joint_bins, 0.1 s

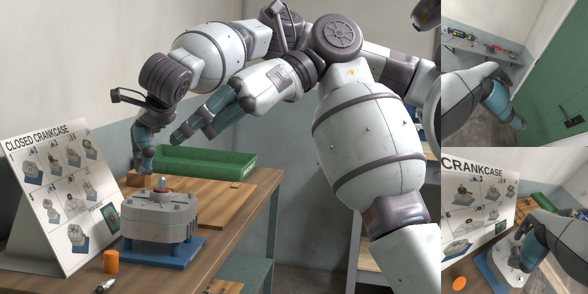R joints 133 1 -109 80 84 -103 137, 761 118 1045, 0 -1 -100, 45 -89 1, 9, tips 24 37 134, 26 79 136, 9 55 93. L joints 36 56 33 139 25 -115 109, 532 589 1232, 79 5 -61, 9 -100 4, 68, tips 21 2 153, 21 -118 155, 9 -54 93. Torso joints 440. Base. Camera 272 1553 1380, 21 -96 -17, -97 -23 7

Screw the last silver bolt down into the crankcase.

129 132 128 135 124 136 118 20 128 128 128 128 128 128 128 128 128 128 128 128 128 128 128 128 145 128 128 128 128 128 128 128 128 128 128 128 128 128
